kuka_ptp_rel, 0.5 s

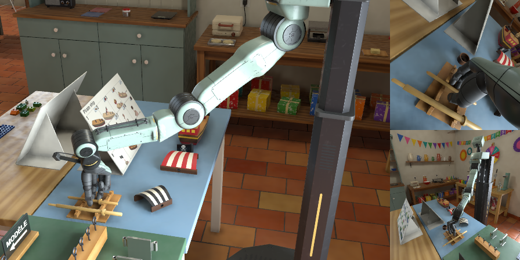R joints -37 48 37 -19 -97 121, 636 348 32, -2 26 -97, 10 -96 -26, 24, tips 20 35 149, 31 77 150, 8 78 149, -13 49 79. Torso joints 634. Base. Camera -81 1479 963, 26 -85 -45, -95 -30 1

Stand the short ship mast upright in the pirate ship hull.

PTP_REL {A1 -0.01, A2 0.23, A3 -0.81, A4 0.02, A5 0.54, A6 0.19}
GRIP(11.6)
SET_thumb({thumb_x 0.9, thumb_y 12.2, thumb_z 0.0})
SET_index({index_x -3.0, index_y -6.1, index_z 0.0})
SET_middle({middle_x -2.1, middle_y -7.2, middle_z 1.0})
